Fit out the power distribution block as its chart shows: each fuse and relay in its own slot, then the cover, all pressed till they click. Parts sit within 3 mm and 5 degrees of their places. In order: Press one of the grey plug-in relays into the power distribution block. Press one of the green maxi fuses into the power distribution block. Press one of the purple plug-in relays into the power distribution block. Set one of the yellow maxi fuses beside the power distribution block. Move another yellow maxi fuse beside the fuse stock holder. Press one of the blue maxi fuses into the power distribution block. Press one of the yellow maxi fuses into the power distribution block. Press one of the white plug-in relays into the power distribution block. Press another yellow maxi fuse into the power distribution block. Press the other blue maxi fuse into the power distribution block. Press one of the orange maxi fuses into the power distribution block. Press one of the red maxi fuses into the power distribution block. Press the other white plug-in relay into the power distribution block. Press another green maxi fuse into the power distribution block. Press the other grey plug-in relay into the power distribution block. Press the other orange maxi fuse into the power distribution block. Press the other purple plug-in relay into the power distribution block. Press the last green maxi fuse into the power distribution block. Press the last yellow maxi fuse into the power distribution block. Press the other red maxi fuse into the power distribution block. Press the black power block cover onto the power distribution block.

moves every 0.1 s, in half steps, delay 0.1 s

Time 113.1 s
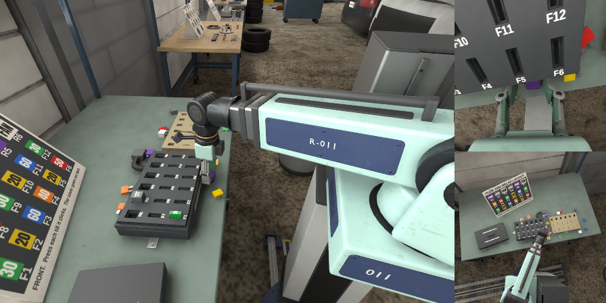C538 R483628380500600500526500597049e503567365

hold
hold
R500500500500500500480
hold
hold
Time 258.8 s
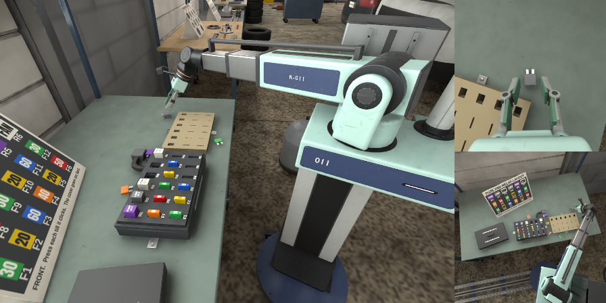C538 R433619483448584485473500596039e480568474

R500502500
hold
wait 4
R500516500
R500530500
R500544500
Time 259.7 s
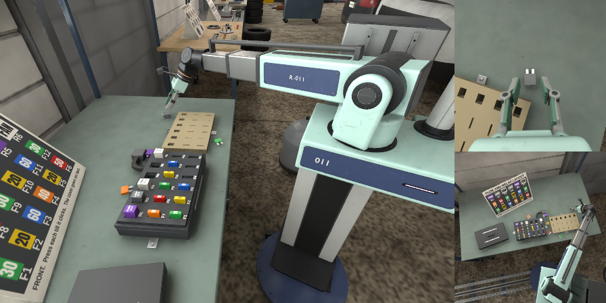C538 R433621483448584485473500596039e480570474

R500546500
R500540500
R500532500
R502522499
R502514499
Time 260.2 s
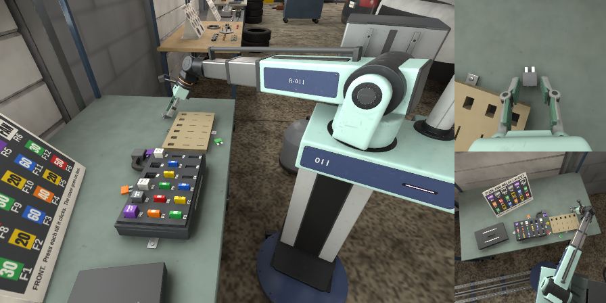C538 R433629483448584485473500596039e480577474

hold
hold
R500502500500500500480
hold
hold
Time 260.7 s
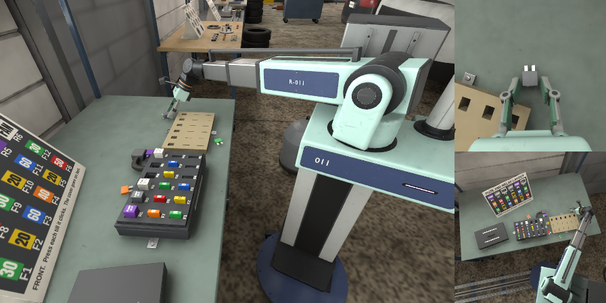C538 R433630483448584485473500596030e480578474

hold
hold
hold
R500480492496504499500
R500460479489508497500
R505436449473520493500
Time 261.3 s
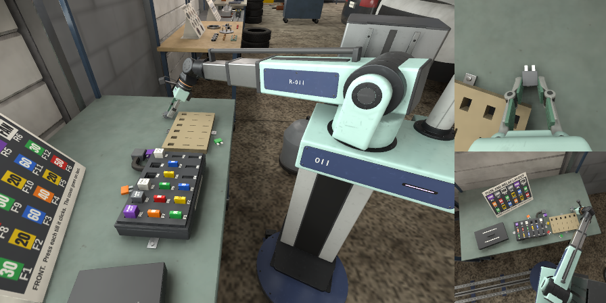C538 R433628482448584485475502597027e480576473

R508426415458532489500
R509426383443542483500
R510432362433548477500
R513442353429552468500
R512450347425552463500
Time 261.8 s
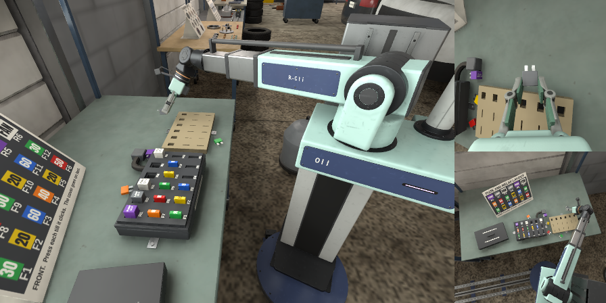C538 R435614460452581468505539592027e481565461

R513456345426552456500
R512460341428550451500
R512464341431548446500
R512468341434548442500
R512472341437546437500
